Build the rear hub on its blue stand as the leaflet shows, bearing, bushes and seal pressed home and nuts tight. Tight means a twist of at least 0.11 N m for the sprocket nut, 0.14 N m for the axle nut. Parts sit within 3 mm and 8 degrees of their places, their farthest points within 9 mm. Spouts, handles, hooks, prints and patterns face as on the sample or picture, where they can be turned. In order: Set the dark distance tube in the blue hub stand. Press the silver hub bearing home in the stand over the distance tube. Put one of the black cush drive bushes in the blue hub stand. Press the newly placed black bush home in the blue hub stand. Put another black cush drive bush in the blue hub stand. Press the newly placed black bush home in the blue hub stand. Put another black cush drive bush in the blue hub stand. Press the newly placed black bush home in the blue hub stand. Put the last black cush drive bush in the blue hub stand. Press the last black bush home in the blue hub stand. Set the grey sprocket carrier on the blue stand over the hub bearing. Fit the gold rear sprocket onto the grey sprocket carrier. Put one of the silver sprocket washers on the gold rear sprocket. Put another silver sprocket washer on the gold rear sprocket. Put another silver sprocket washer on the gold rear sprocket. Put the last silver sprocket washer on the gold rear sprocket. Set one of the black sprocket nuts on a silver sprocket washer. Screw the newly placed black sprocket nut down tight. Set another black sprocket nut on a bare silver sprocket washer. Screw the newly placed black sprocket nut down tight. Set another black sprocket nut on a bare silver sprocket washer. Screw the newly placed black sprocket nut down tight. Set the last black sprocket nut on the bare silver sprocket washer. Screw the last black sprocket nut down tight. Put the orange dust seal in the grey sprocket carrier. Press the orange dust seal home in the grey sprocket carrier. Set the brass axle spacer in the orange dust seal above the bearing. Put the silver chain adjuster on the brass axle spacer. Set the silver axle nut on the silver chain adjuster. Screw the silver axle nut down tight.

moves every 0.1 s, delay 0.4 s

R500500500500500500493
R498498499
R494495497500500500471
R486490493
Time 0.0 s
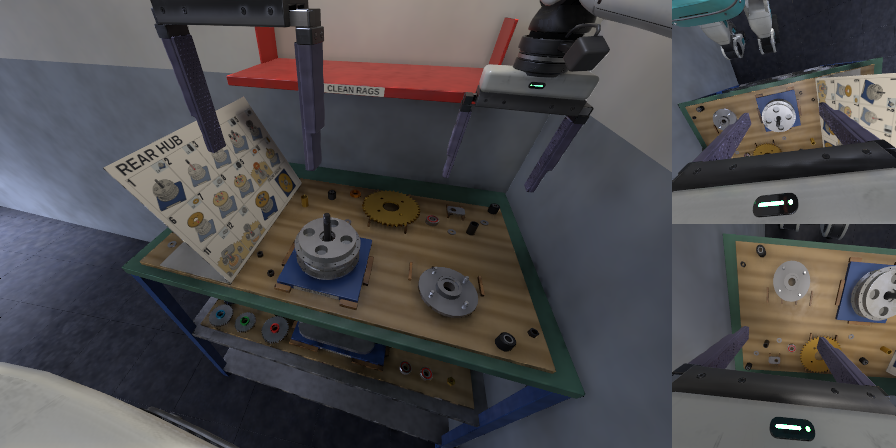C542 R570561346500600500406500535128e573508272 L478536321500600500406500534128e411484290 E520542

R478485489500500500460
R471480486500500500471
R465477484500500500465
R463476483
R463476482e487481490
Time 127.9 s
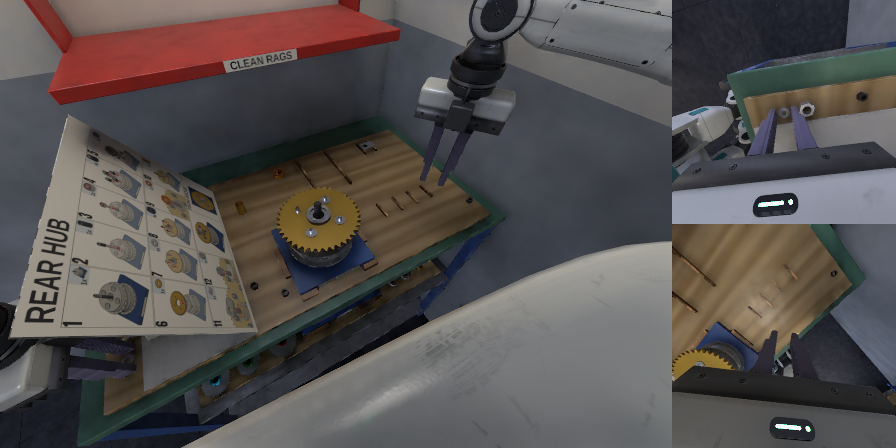C552 R550585344500600500590500456024e613524303 L410622269509599505453500588019e370543200 E476552

L499495501
L499487501
L499473500
L498463500500501500500
L496455502499502500500e498484500
L494451503499503500500
L492450504499504500500
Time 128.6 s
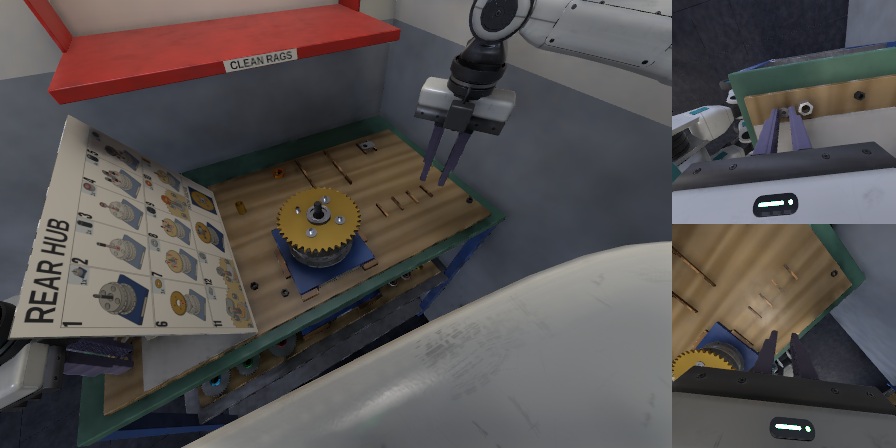C552 R550585344500600500590500456024e613524303 L410618269509599505453500588018e370541199 E476552

L491450504500504499500
L491449504500504499500
L491449504500504500500
L491449504499504501500
L493450505499505501500
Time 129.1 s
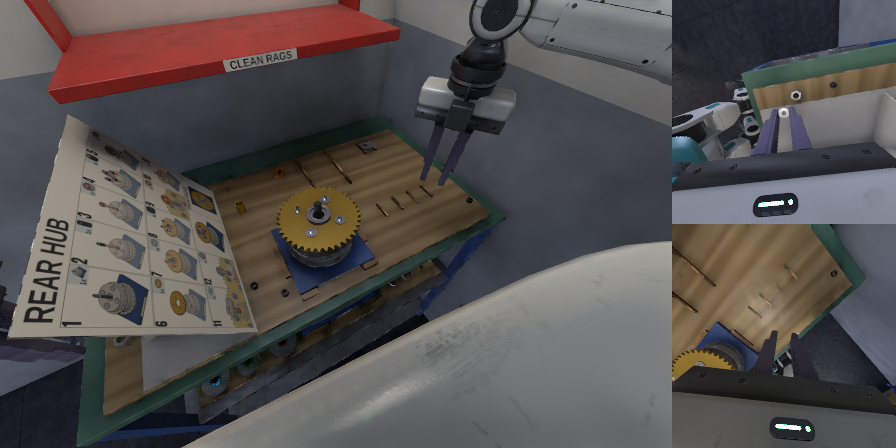C552 R550585344500600500590500456024e613524303 L407591271509599504458500591018e370534200 E476552

L501451510500505500500e503479521
L510454515500505500500e506471524
L522462520500505500500e510465527
L533472524500504500500e514464529
L539483528500504500500e516472533
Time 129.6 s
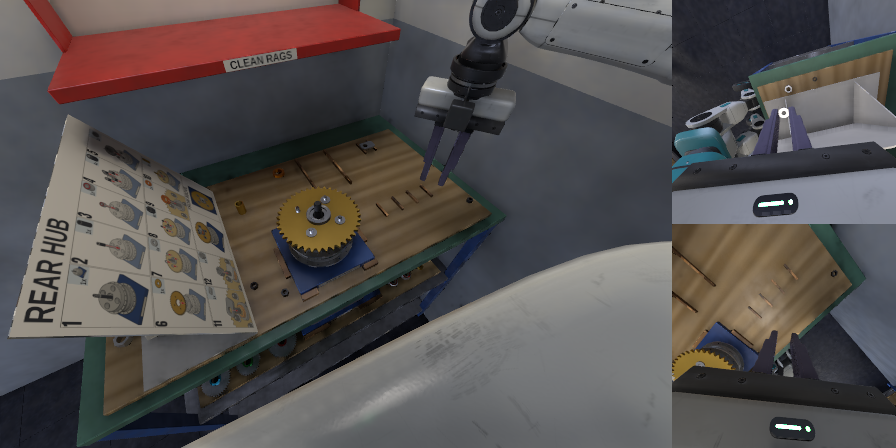C552 R550585344500600500590500456024e613524303 L403563273510599504466500594018e371525209 E476552

L541493529501504500500e517482536
L541505529501505500500e517491537
L540513529501505499500e517496535
L539519529500504499500
L539522528501504500500
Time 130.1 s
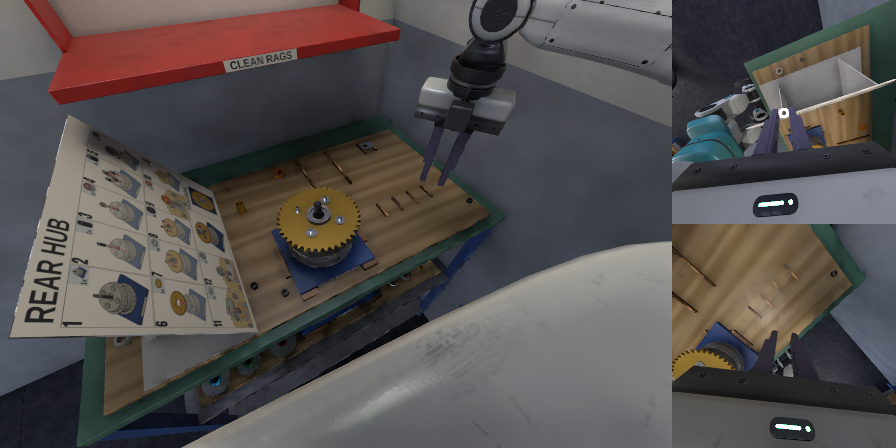C552 R550585344500600500590500456024e613524303 L419546286510599502474501597018e379509227 E476552

L539524528501504500500
L538523527501504499500e522505531
L537523527501504499500e525504530
L538523528501504500500e528506530
L538523528501504500500e530509530
